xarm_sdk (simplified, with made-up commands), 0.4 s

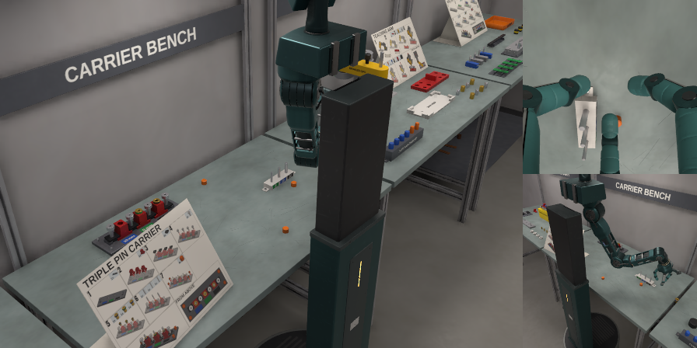R 338 -383 118, 0 1 -100, -92 39 0, 44, tips 0 -31 152, 25 15 152, -26 15 152. Base. Camera -882 1165 1174, 59 -62 -52, -73 -69 -1
arm.set_servo_cartesian([337.6, -382.8, 117.5, 179.7, 0.5, -112.8])
arm.set_gripper_position(251)
arm.move_thumb(0.0, -30.8, 152.4)
arm.move_index(25.3, 14.6, 152.2)
arm.move_middle(-26.3, 15.2, 152.4)
base.move(0.0, 0.0, 0.0)

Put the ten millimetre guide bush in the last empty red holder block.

arm.set_servo_cartesian([335.9, -410.6, 117.5, 180.1, -0.2, -114.7])
arm.set_gripper_position(255)
arm.move_thumb(0.0, -30.7, 152.3)
arm.move_index(26.0, 15.6, 152.2)
arm.move_middle(-25.9, 15.5, 152.4)
base.move(-0.1, 0.0, 0.0)
